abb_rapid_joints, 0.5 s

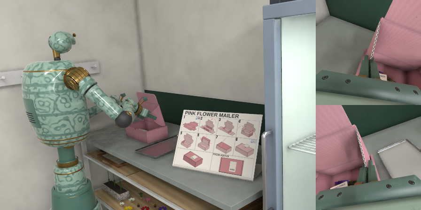R joints 31 35 -53 110 18 -85 94, 534 -200 153, 82 -10 -56, -15 -99 -4, 2. L joints 21 -5 -38 94 -6 -82 69, 542 32 152, 83 5 -56, 8 -100 4, 2. Torso joints 459. Base. Camera -663 -1779 635, 60 77 -20, 77 -63 -9
T_ROB_R: MoveAbsJ [30.9,35.2,-52.7,109.9,18.2,-84.9,93.9], vmax, fine, tool0;
T_ROB_R: g_MoveTo 2.4;
T_ROB_L: MoveAbsJ [20.6,-4.5,-37.6,94.4,-5.9,-81.8,69.1], vmax, fine, tool0;
T_ROB_L: g_MoveTo 2.3;
Set_torso [458.6];
Set_base [0.0,0.0,0.0];

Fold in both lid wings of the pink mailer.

T_ROB_R: MoveAbsJ [25.4,35.9,-59.8,97.4,-26.1,-62.4,112.6], vmax, fine, tool0;
T_ROB_R: g_MoveTo 0.0;
T_ROB_L: MoveAbsJ [19.7,4.7,-48.2,83.6,-39.2,-56.4,91.7], vmax, fine, tool0;
T_ROB_L: g_MoveTo 0.4;
Set_base [-0.1,0.0,0.0];
